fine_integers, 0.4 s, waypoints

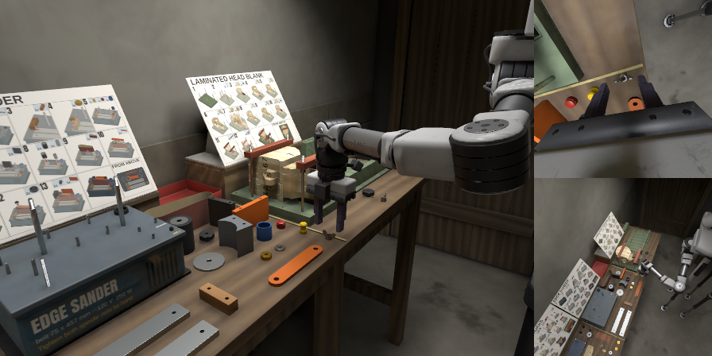R 550 222 845, 0 0 -100, -100 3 0, 51. Base. Camera 114 919 1248, 64 -70 -33, -74 -67 -2
54952,22171,84455,-21921,22479,-51,5141,0,0,0

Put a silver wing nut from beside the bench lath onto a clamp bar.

54983,22147,81749,-22078,22353,11,5141,8,-10,0
